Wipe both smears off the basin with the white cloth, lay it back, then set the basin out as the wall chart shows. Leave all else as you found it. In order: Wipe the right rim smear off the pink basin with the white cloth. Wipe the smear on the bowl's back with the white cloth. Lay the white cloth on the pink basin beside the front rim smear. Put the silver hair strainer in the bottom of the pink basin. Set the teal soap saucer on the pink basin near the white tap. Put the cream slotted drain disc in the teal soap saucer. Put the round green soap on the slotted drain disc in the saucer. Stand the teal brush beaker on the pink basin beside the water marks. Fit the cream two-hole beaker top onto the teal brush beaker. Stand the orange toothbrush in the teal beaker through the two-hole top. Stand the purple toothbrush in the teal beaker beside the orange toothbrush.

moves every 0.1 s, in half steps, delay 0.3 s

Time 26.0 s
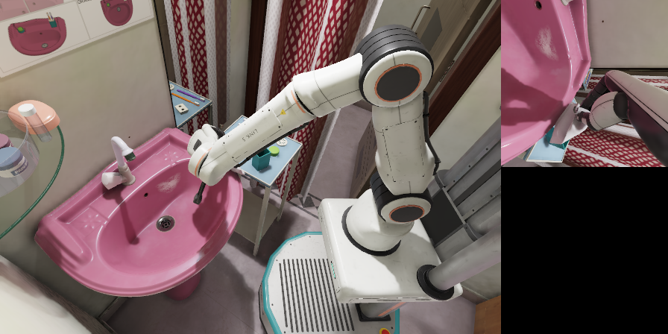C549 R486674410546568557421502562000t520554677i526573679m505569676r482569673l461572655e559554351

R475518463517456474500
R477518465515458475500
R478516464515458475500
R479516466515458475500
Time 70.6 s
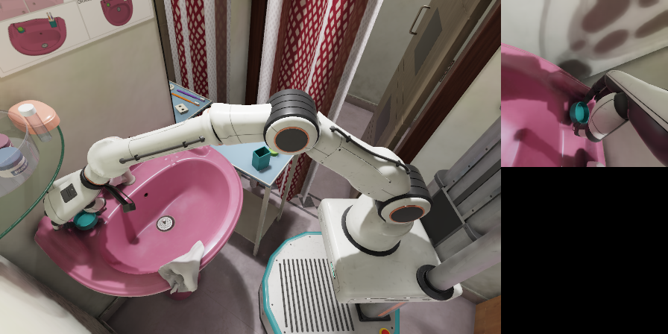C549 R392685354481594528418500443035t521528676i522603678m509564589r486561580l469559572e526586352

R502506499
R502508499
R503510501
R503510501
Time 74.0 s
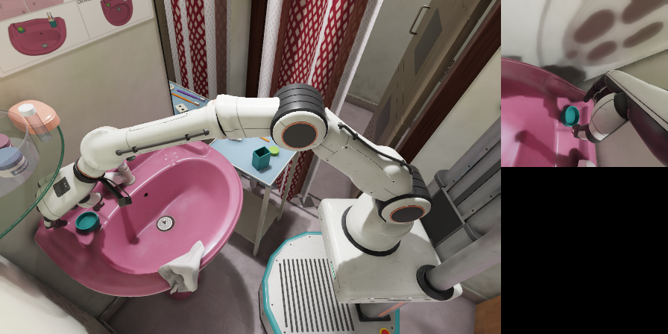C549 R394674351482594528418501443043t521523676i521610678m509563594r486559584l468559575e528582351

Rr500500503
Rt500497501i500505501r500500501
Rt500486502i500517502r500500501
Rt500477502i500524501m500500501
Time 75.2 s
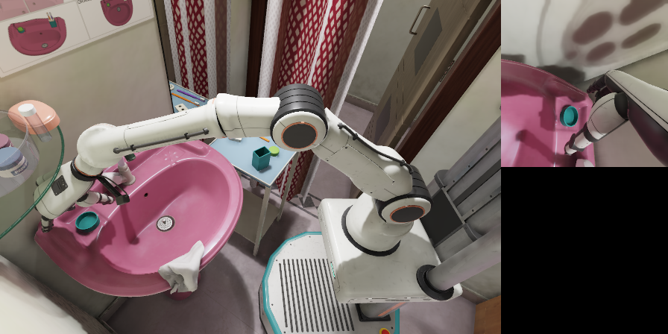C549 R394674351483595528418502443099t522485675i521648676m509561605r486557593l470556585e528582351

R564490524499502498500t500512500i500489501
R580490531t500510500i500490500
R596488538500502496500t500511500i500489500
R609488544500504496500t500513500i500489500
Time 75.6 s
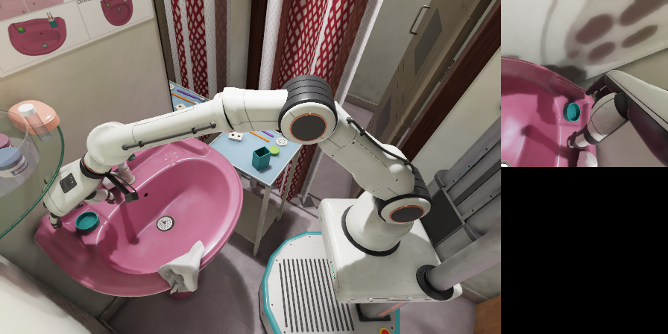C549 R400673354483594528417502444078t522500677i521637679m509561605r486557593l470556585e531577352

R614490546499504494500t500511500i500490500
R617492546499504494500t500508499i500489500
R612492547499504494500t500508493i500489497
R613494548499504494500t500509485i500489489
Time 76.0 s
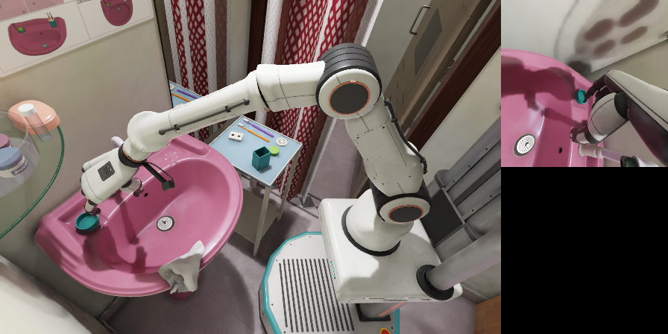C549 R421671362484595528416502446057t521514677i521623678m509561605r486557593l470556585e546564354

R613496551499504494500
R611500556499506494500t500503492i500497491
R608504563498506497500t501505494i501494491
R606510567498508497500t499501498i501498495
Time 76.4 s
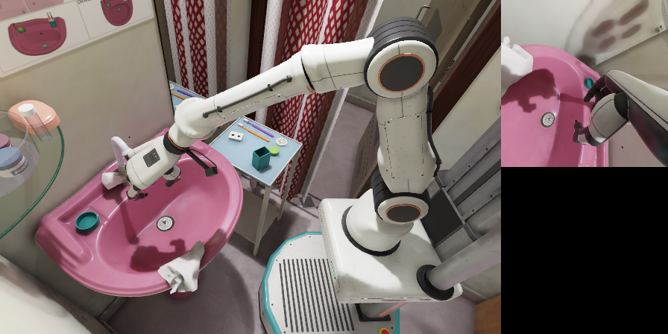C549 R446669372487595527415503448036t522527665i522607670m509561605r486557593l470556585e563553356

R603514573499510498500t500499500
R596518577499510498500
R591522581499510498500
R588526584502512499500
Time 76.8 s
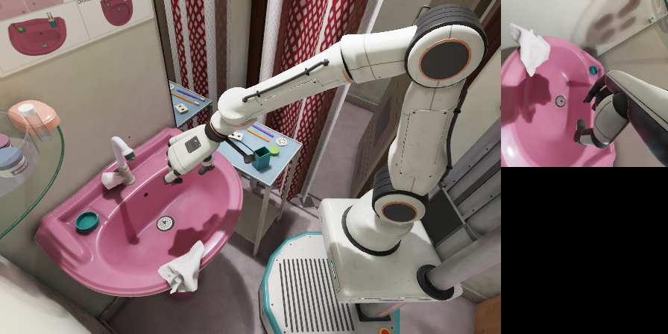C549 R469671386488596526412502453031t522530659i523603661m509561605r486557593l470556585e579547356

R586528588503514501500
R583530587504514502500
R582532589504514502500
R580532590505514501500
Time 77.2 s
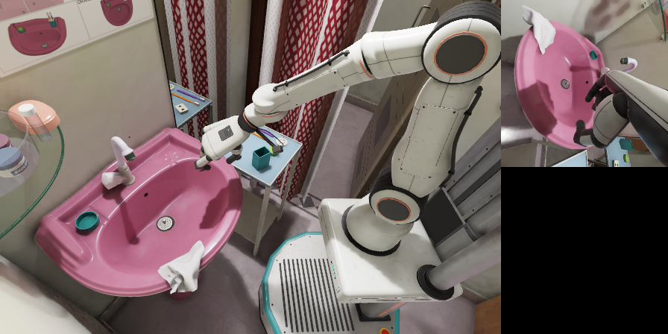C549 R489675403489596527408500460033t522529660i523604661m509561605r486557593l470556585e587545357

R577534592505516501500
R577534592507516500500
R577536592507516500500
R575536593509516499500
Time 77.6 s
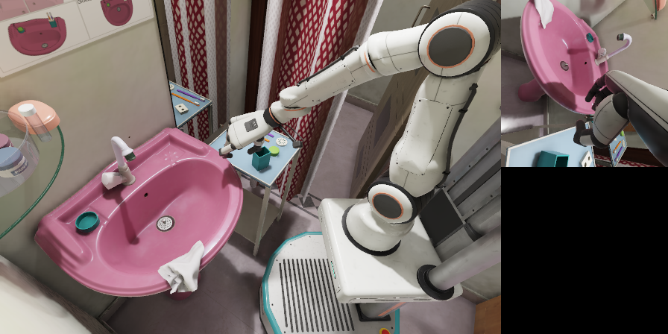C549 R506682422488595530405497470033t522529660i523604661m509561605r486557593l470556585e589546361

R573536594509518499500
R570534593509518499500
R570534593511518498500
R573536594511518498500
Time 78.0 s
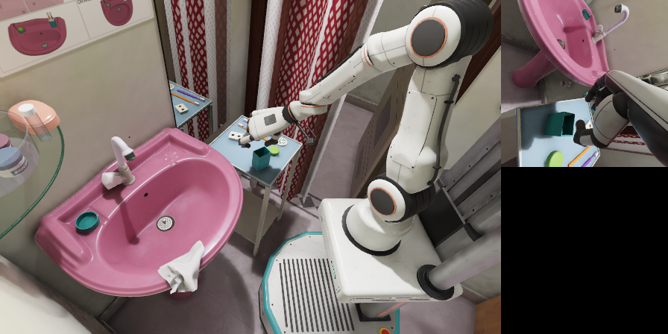C549 R523690442490593535402497481033t522529660i523604661m509561605r486557593l470556585e589548371

R573534594511518498500
R572534592510518497500
R567540583510516497500
R557546571510514497500
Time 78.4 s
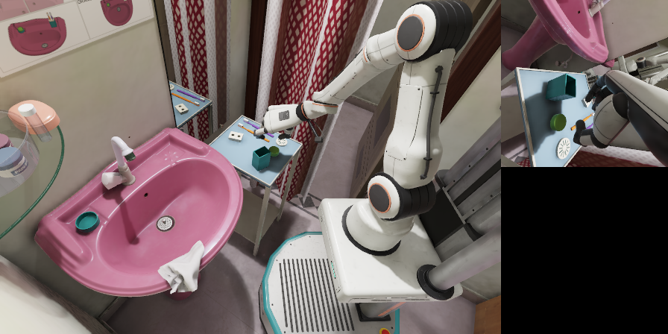C549 R539697462495591541400497494033t522529660i523604661m509561605r486557593l470556585e590552384

R539552549
R517552525503504498500
R503534510503502498500
R499510503
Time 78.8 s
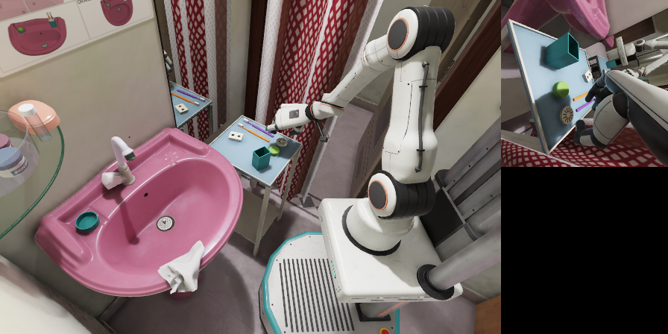C549 R553707479501589546400499504033t522529660i523604661m509561605r486557593l470556585e593559397

hold
hold
R500500500
hold
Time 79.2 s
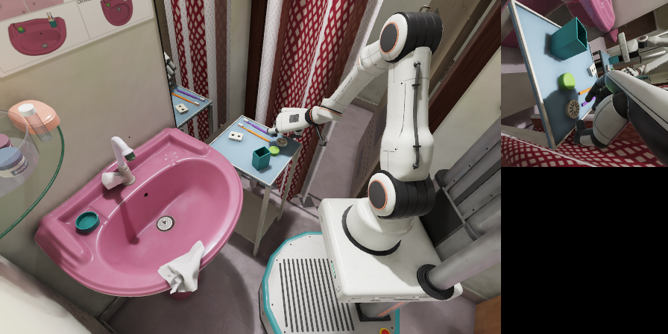C549 R554713481502588547400500505033t522529660i523604661m509561605r486557593l470556585e593564403

R499500498
R498500497
hold
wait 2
R499500498
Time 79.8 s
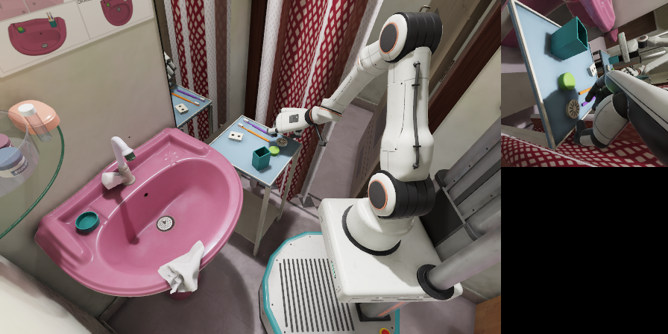C549 R554713481502588547400500505033t522529660i523604661m509561605r486557593l470556585e593564403

R499506498
R499510498
R499510498501502497500
R499508498
R499508498
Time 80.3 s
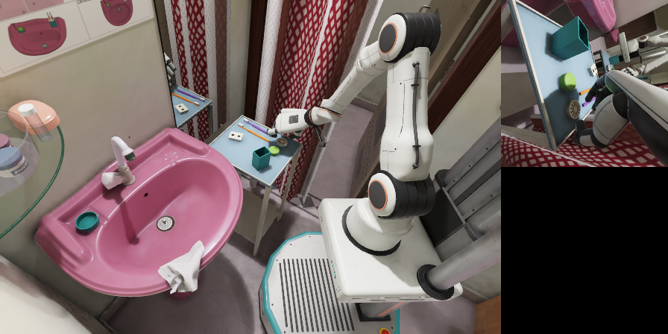C549 R554714480502588547400500505033t522529660i523604661m509561605r486557593l470556585e593565404

R499508498
R499510498499500498500
R499510498
R499510498
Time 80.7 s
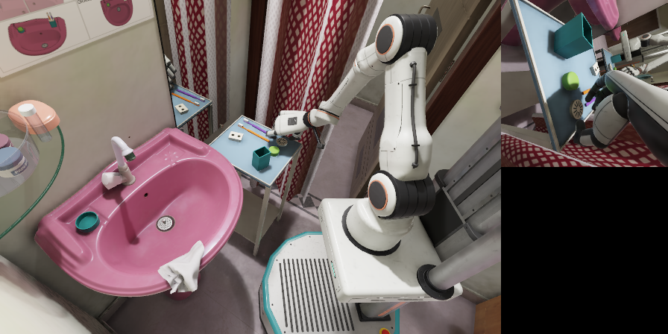C549 R554716481504588547400501506033t522529660i523604661m509561605r486557593l470556585e592566405

R500508500
R500508500
R500510500
R499510498
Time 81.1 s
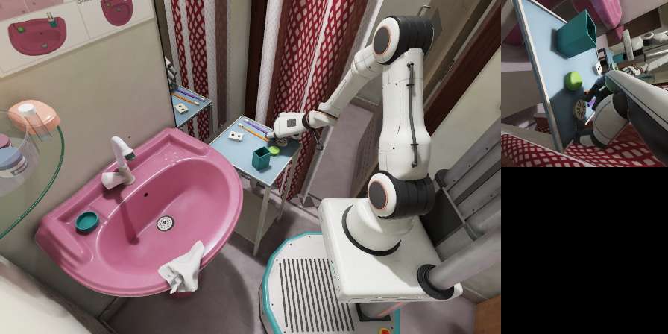C549 R554719480505589546400502506033t522529660i523604661m509561605r486557593l470556585e592567407

R499510498
R501498497
hold
Ri499500501
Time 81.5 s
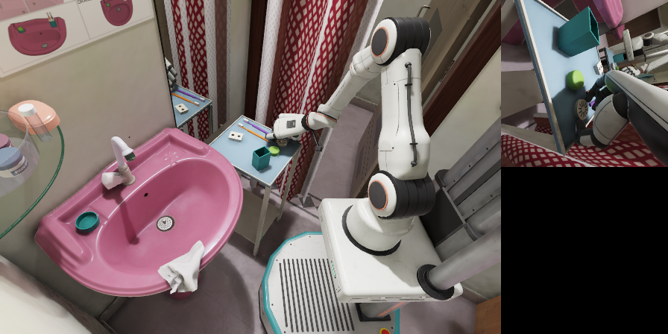C549 R554720481504588547400502506033t522529660i523604661m509561605r486557593l470556585e592569408

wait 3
R500500500t501505494i501496494
R501502502
Rt501504496i501496496
Ri501496499
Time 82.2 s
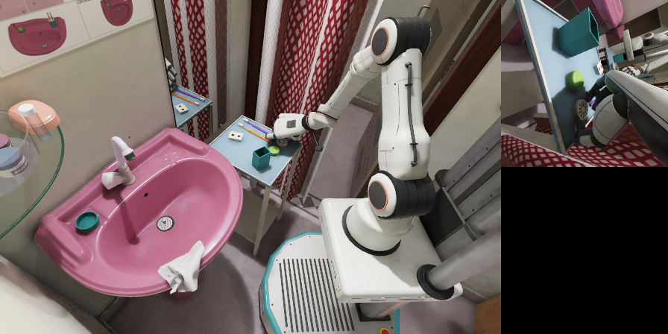C549 R554720481504589546400502506033t522529660i522604662m509561605r486557593l470556585e592568408

R499498498t499498504i500499500
R499500498t499501503i500497499m500500497r500500498l500500498
Rt500502502i500498499m500500496r500500496l501500496
Rt501504497i500497499m500500495r500500496
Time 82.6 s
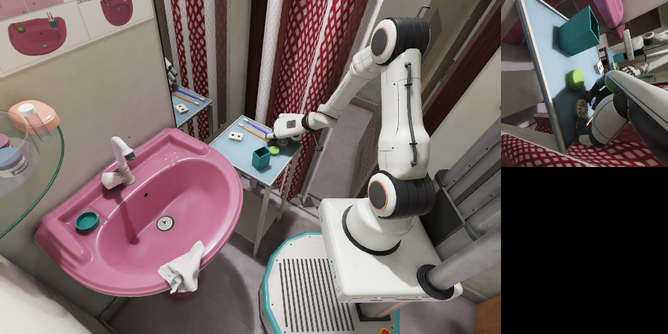C549 R554721481504589546400502506026t523533655i524598656m509561605r486557593l470556585e592569408

Rt502504497m500500496r500500496l501501496
Rm500500496r500501497l500501497
Rt502504498i501496500m500501497
Rr499502498
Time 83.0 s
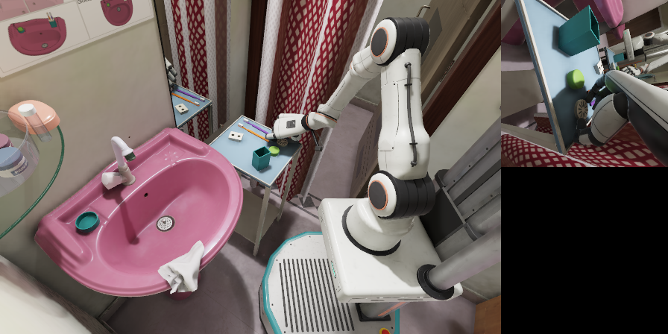C549 R554721481505589546400502506026t522533656i524598656m509561600r486557589l470556581e592569408

Rl500500499
hold
R501498497
R501484497
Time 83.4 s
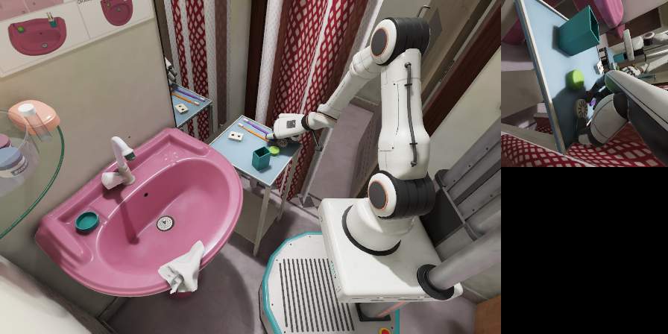C549 R554721481504589546400502506026t524533655i524598656m509562597r486559586l470557578e592569408

R498464497
R496442493t500506499i500494499m500500498r500500499l501501499
R490430483502498499500
R468436459500494500500t500507498i501493498m500500497r500501497l500501497
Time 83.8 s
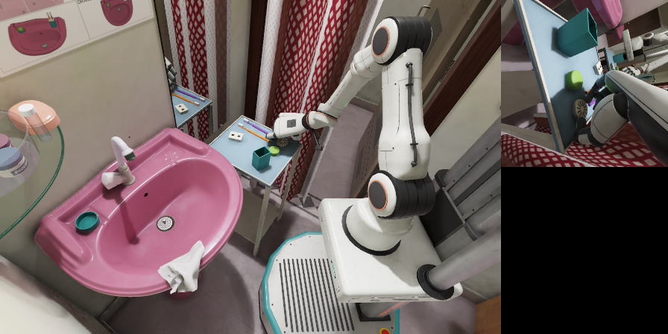C549 R554718481504588546400502506025t524534655i524597657m509562597r486559586l469557578e592568407

R445446435499490498500t501508498i502492497m500501497r500501497
R431454420499488498500i501491497m500501496r500501497l500501497
R428458415500488500500m500501497r500501497
R427462414500488500500
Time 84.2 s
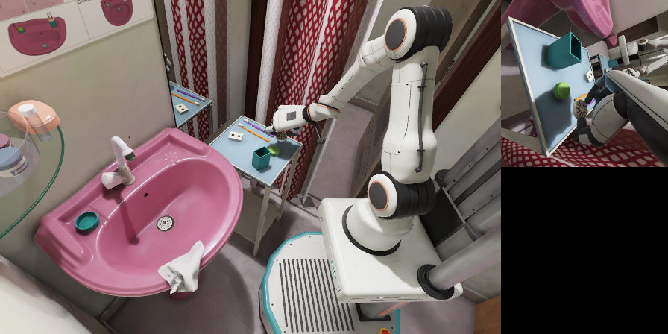C549 R549705475503588547400502503025t523534655i524597657m509563594r486559583l469558575e592559396

R426460412498488501500
R427462414498486501500
R428462412498486501500
R427464414498486501500
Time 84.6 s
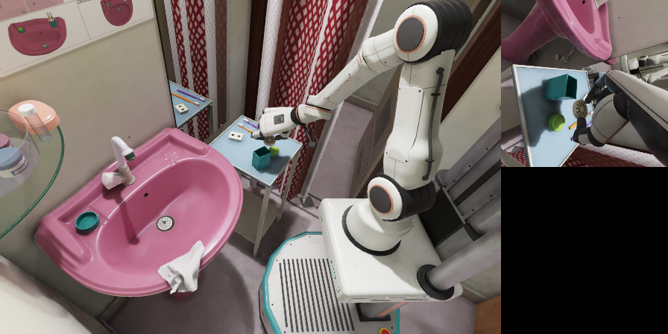C549 R533696457500588548400503495025t524534655i524597657m509564590r486560580l469559573e588552381

R427464414498486501500
R425466415497486502500
R425466415498484504500
R423468416499484503500
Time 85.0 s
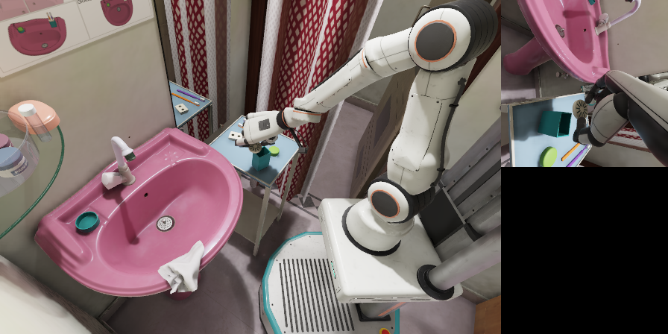C549 R517688438496588547401503485025t524534655i524597657m509564590r486560580l469559573e588547367

R421470417498484501500
R420472418498484501500
R421472419497484502500
R418474419497484502500
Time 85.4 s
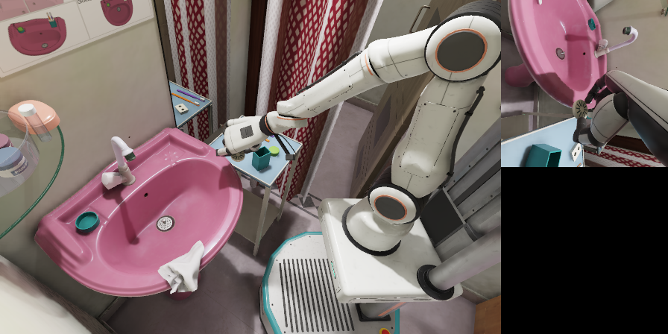C549 R500681420491588547403503475025t524534655i524597657m509564590r486560580l469559573e590545358

R418476419498482501500
R416476420498482501500
R414476424497484502500
R412480427497484502500
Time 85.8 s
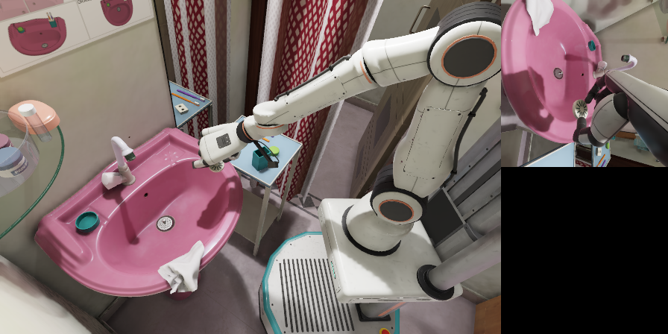C549 R482675402486588545407504464025t524534655i524597657m509564590r486560580l469559573e588545355

R407484432498484501500
R403486437498484501500
R398488440498486501500
R396490444498488504500
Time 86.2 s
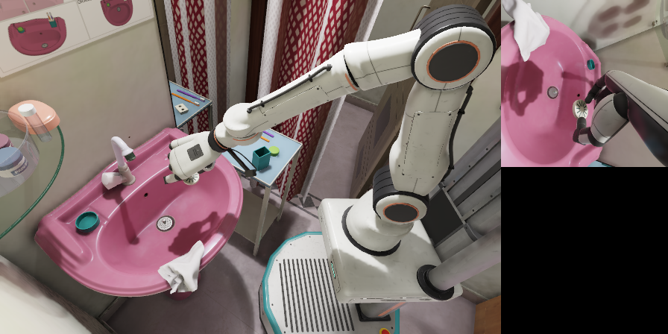C549 R462672386481588543412504453025t524534655i524597657m509564590r486560580l469559573e580547354

R393494448498488504500
R393496450499488503500
R390498454499488503500
R389500452499488503500
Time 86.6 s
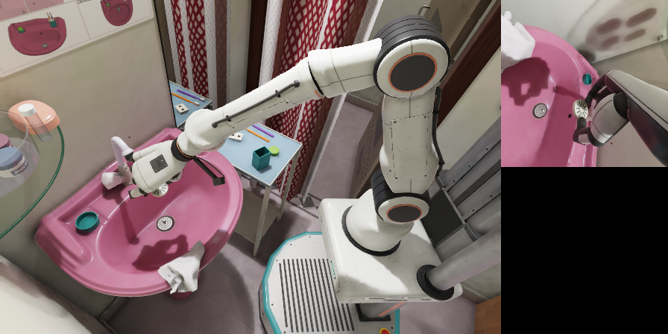C549 R440671373477588541416503445025t524534655i524597658m509564590r486560580l469559573e566551354

R389502452499490503500
R391504456498490504500
R395510461498490504500
R407526470498492504500
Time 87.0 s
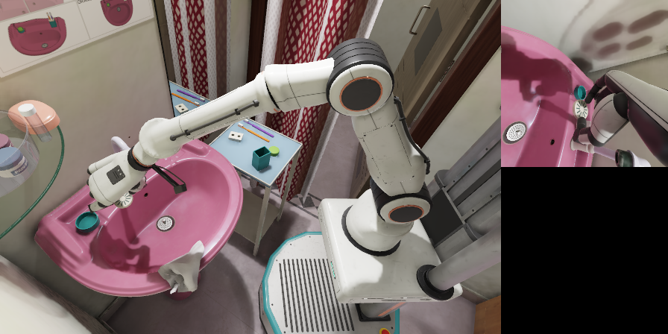C549 R416671363474588539421504438025t524534655i524597658m509564590r486560580l469559573e549561353

R428544478498494504500
R458552493
R480548502
R494528506
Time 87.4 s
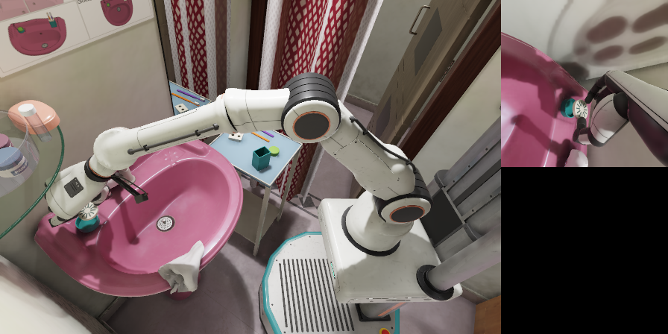C549 R395676355473589537425504434025t524534655i524597658m509564590r486560580l469559573e532576352

hold
R502500503
Rt500506498i501493497m500500499r499501499l500501499
Rt500504499i501495498r500501500l501500500
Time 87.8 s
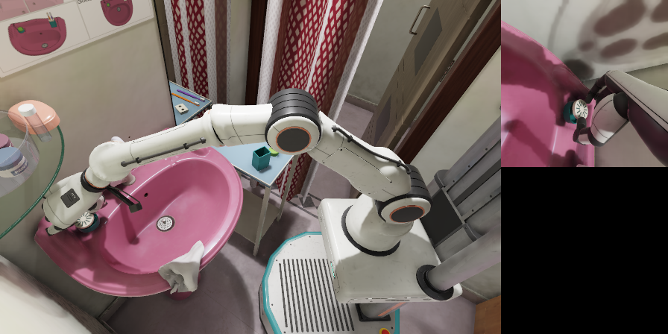C549 R390684355471589536425503433025t524534655i524597658m509564590r486560580l469559573e526585352

R500498504496500498500m500499502r500500501l501499501
R501498506492500495500m500499503r500499502l501499502
R500500507491500496500t500505499r500499502
R501500506490500495500m500500502l501500501
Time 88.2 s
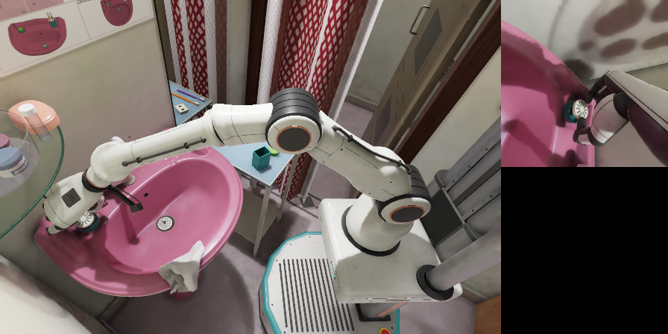C549 R391684355471589536425502433025t523534655i524597657m509564589r486561580l469559573e526585352

R501500506490500495500r500500501
R500498507488500496500
R501500506488498496500l500499501
R501500506491498496500
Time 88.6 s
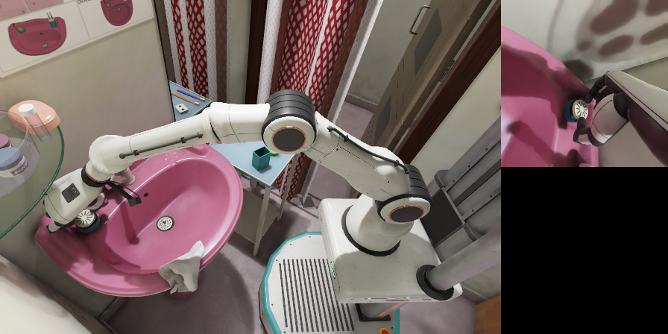C549 R390685356474592529426501433025t523534655i524597657m509563593r486560582l469558575e525587354

R502504503493500497500
R501508502
R501512502
R501508502
